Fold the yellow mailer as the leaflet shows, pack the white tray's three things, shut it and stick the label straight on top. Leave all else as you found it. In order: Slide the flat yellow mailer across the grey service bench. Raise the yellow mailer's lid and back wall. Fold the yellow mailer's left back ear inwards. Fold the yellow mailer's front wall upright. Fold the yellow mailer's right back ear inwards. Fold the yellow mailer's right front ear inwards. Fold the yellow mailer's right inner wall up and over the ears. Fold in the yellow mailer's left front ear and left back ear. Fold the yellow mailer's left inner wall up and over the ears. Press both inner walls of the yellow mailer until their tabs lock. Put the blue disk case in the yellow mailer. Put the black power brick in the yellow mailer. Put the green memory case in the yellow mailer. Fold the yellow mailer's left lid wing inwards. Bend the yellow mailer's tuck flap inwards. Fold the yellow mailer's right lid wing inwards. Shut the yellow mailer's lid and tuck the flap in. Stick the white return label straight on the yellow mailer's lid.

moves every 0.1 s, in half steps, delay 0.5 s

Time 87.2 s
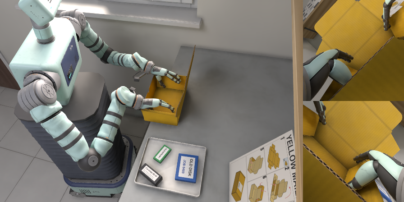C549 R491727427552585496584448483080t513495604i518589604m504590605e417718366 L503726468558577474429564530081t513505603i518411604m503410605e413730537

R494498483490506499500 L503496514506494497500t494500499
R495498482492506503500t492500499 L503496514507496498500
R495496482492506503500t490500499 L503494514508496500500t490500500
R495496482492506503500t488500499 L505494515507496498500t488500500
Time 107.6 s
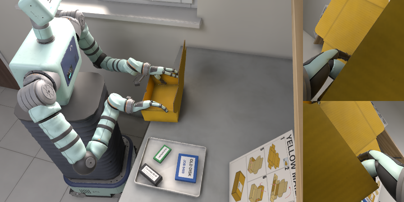C549 R487725422570567475568427494078t525495603i518582606m503589605e414719364 L504725474572569491435571527081t514507603i518411604m504410606e405733532

Lt493499500
Ri488500498
Ri488499498
Ri488498499
Lt494499499
Rm514494500
Ri488497499
hold
R497500497
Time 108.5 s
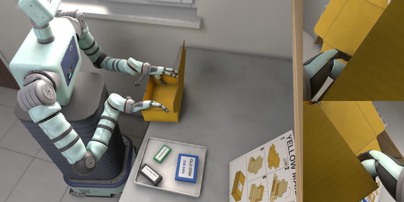C549 R487725422570567475568427494078t525495603i518583606m503590605e414719364 L504725474572569491435571527081t515507603i518411604m504410606e405733532

Ri488497499
Ri488496499
hold
hold
Ri489495499m514494500
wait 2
Ri489494500
hold
Ri489493500
Ri489492500
hold
Ri489492500
Rm515494500
hold
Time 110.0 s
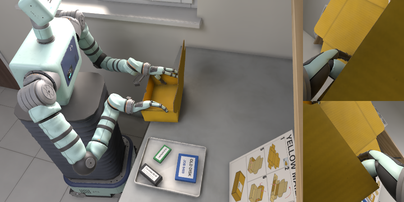C549 R487725421570567475568427494078t525494603i518581606m503589605e414719364 L504725474572569491435571527081t515507602i518411604m504410606e405733532

Rm515495500
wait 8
Rm515496500
Rm515496499
hold
hold
Rm516496499 Lt493499500
Ri488492500
hold
hold
hold
Ri488493499m516497499
hold
Ri488494499
hold
Ri488493500
hold
hold
Ri488493499
Rt487501501i493487502m506506499
Rm500517494
Rt488501500
Rt490502499i496495500m499517492 L502498504
Rt490501499i497502499m499511495
Rt490500499i497505499m500506498 Lt490501499
